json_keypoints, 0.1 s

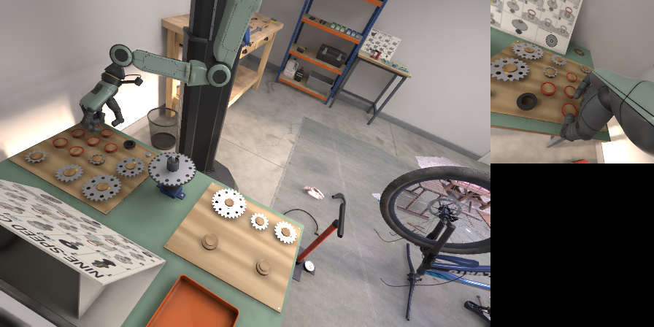R 135 -473 27, 19 8 -98, 44 -90 1, 25, tips 22 26 128, 22 87 130, 8 52 90, -13 48 80. Base. Camera 900 -448 637, -56 48 -68, 43 87 26
{"arm": {"points": [111.7, -482.3, 144.2, 125.1, -452.5, 26.6, 144.9, -492.9, 27.2], "thumb": [22.1, 25.5, 128.4], "index": [22.4, 86.7, 130.0], "middle": [7.9, 52.5, 89.9], "ring": [-13.4, 48.4, 79.6]}, "base": [0.0, 0.0, 0.000]}

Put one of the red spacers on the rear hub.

{"arm": {"points": [111.8, -481.6, 132.2, 125.0, -452.6, 14.3, 145.0, -493.3, 15.3], "thumb": [22.1, 25.1, 128.2], "index": [22.4, 86.9, 130.1], "middle": [7.9, 51.6, 89.7], "ring": [-13.4, 48.4, 79.8]}, "base": [0.1, 0.0, 0.000]}
